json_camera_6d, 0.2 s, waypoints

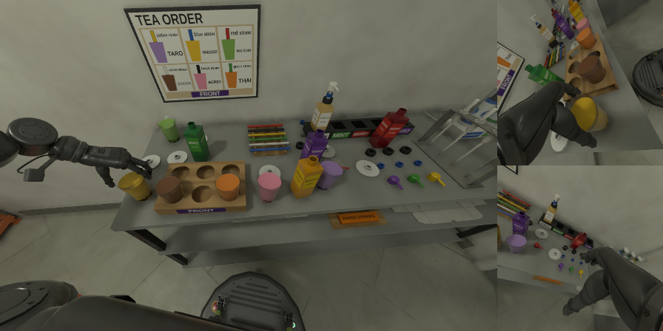R 487 -41 244, 1 65 76, 17 -75 64, 96, tips 15 -12 123, 21 106 124, 4 106 125, -13 107 122, -28 104 102. L -383 45 536, 2 65 76, -94 27 -21, 96, tips 15 9 124, 24 -102 125, 6 -102 126, -10 -40 66, -21 -39 60. Base. Head 10 45. Camera 532, -1 -65 -76
{"right": {"position": [0.487, -0.041, 0.244], "rotation": [-0.985, -0.124, 0.121, 0.173, -0.750, 0.638], "gripper": 0.096, "thumb": [0.015, -0.012, 0.123], "index": [0.021, 0.106, 0.124], "middle": [0.004, 0.106, 0.125], "ring": [-0.013, 0.107, 0.122], "little": [-0.028, 0.104, 0.102]}, "left": {"position": [-0.383, 0.045, 0.536], "rotation": [0.340, 0.715, -0.611, -0.940, 0.270, -0.207], "gripper": 0.096, "thumb": [0.015, 0.009, 0.124], "index": [0.024, -0.102, 0.125], "middle": [0.006, -0.102, 0.126], "ring": [-0.010, -0.040, 0.066], "little": [-0.021, -0.039, 0.060]}, "base": [0.000, 0.000, 0.000], "head": [0.176, 0.787]}

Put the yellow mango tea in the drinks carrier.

{"right": {"position": [0.487, -0.042, 0.244], "rotation": [-0.985, -0.125, 0.121, 0.173, -0.750, 0.639], "gripper": 0.096, "thumb": [0.015, -0.012, 0.123], "index": [0.021, 0.106, 0.124], "middle": [0.004, 0.106, 0.125], "ring": [-0.013, 0.107, 0.122], "little": [-0.028, 0.104, 0.102]}, "left": {"position": [-0.383, 0.044, 0.536], "rotation": [0.340, 0.710, -0.616, -0.940, 0.269, -0.209], "gripper": 0.096, "thumb": [0.015, 0.009, 0.124], "index": [0.024, -0.102, 0.125], "middle": [0.006, -0.102, 0.126], "ring": [-0.010, -0.040, 0.065], "little": [-0.021, -0.039, 0.060]}, "base": [0.000, 0.000, 0.000], "head": [0.175, 0.786]}
